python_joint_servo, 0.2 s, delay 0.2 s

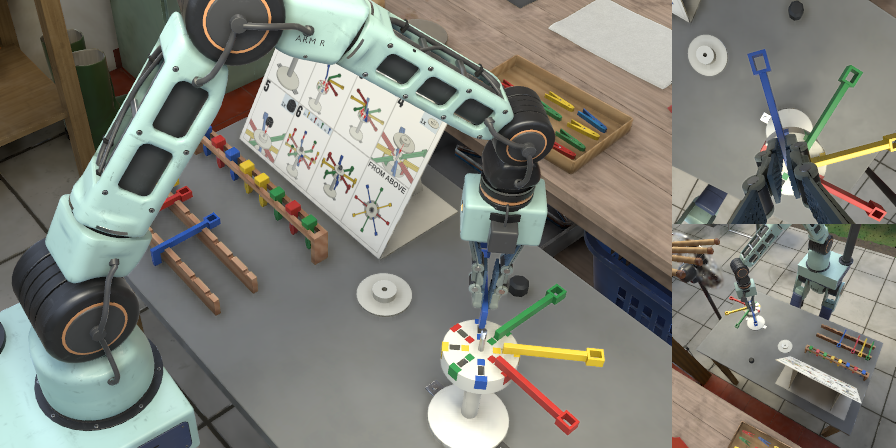R joints 2 30 -22 99 13 54 -78, 504 -156 225, 0 1 -100, 76 -66 -1, 6. Torso joints 393. Base. Camera -121 -688 1152, 41 57 -71, 82 -58 0
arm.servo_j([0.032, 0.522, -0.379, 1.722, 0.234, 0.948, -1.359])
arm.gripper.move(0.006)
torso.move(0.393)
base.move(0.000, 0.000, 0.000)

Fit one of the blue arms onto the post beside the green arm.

arm.servo_j([0.034, 0.533, -0.374, 1.726, 0.238, 0.934, -1.360])
arm.gripper.move(0.000)
